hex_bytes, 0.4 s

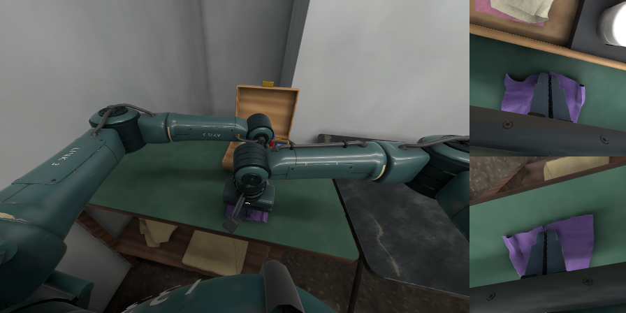R 34 391 240, 3 99 16, -98 0 21, 2. L 64 391 357, 3 99 13, 98 0 -22, 2. Base. Head 13 39. Camera 406, 0 63 78, 100 0 0

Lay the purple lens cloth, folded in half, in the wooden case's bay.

7C282C69F81B7EE819F998367D16A77F97F9834F93800800800800800
